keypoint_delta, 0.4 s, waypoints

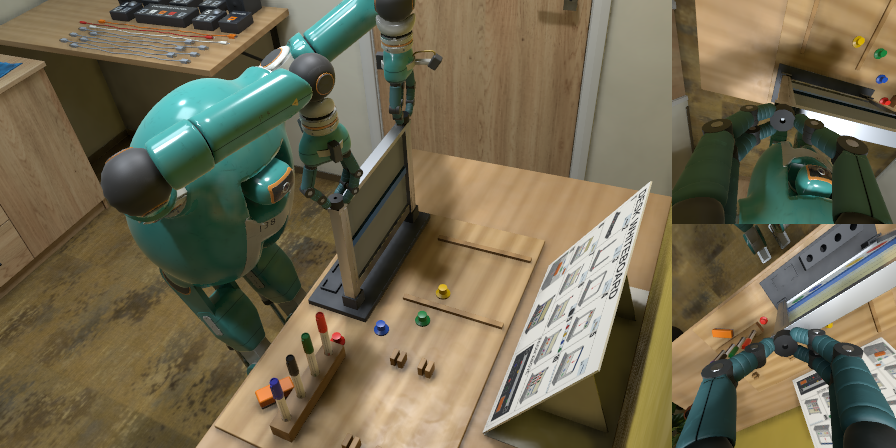R -98 676 857, 1 100 1, 86 -1 52, 16, tips 0 -18 145, 12 15 146, -12 17 147. L 40 677 1106, -2 100 1, -30 1 -95, 17, tips 0 18 145, 12 -17 146, -12 -15 146. Base. Camera 980, -9 65 75, 99 14 0

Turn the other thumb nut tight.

R500499501513500527491500474t500520491i500484493m500482493 L498500499492500529512501473t500481492i500515494m500516493 B500500500
